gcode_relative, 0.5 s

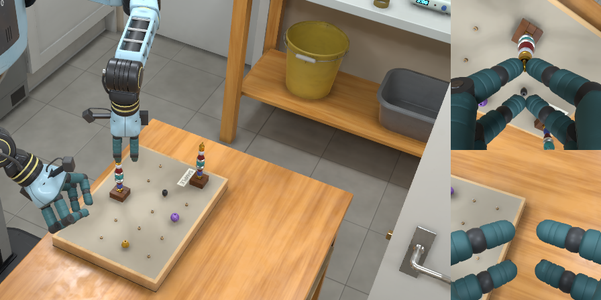R 526 -240 1102, 67 24 -70, 34 -94 0, 14, tips 19 -15 109, 19 15 109, -19 15 109, -19 -15 109. L 469 -1 1049, 0 0 -100, -50 86 0, 1, tips 19 8 131, 19 -10 132, -19 -8 131, -19 7 131. Base. Camera 1072 -954 2086, -27 70 -67, 90 42 8

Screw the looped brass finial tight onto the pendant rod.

T2 G91 G1 X-1.3 Y2.6 Z-0.8 A0.0 B0.3 C6.7 S14.3
T2 M100 (thumb) 0.0 5.6 0.3
T2 M100 (index) 0.0 -4.2 -0.8
T2 M100 (middle) 0.0 -4.1 0.2
T2 M100 (ring) 0.0 4.6 0.3
